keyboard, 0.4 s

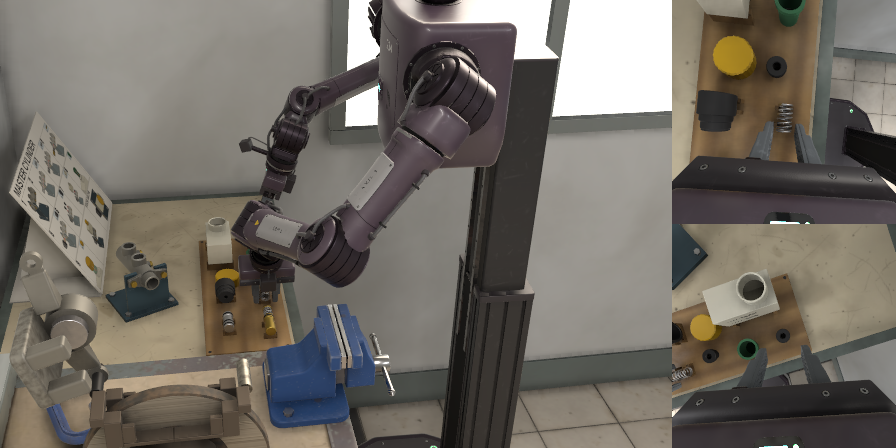R -149 976 1761, -33 94 2, 6 1 100, 45. L -126 1047 1526, -6 94 35, 99 0 17, 28. Base. Camera 1880, 1 49 87, 100 -2 0

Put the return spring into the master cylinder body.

L> x28
